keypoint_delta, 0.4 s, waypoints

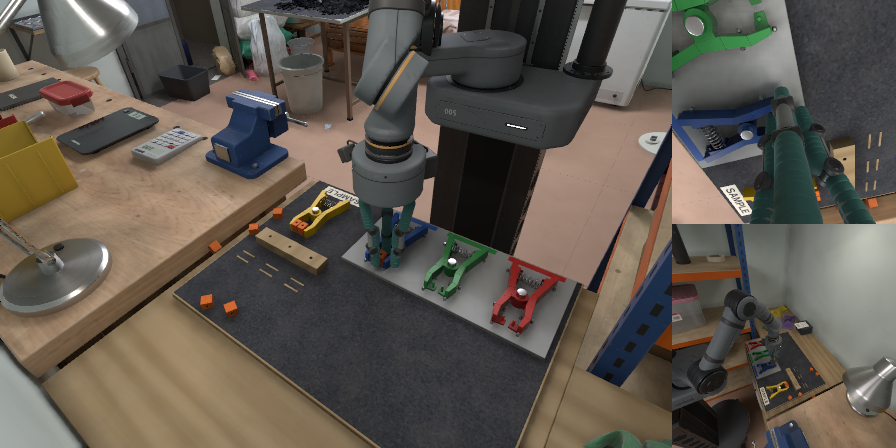R 51 482 478, -1 100 0, -15 0 -99, 21. Base. Camera 529, -4 65 76, 100 7 0

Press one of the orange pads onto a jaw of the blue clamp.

R505475498492500489489500514 B500500500
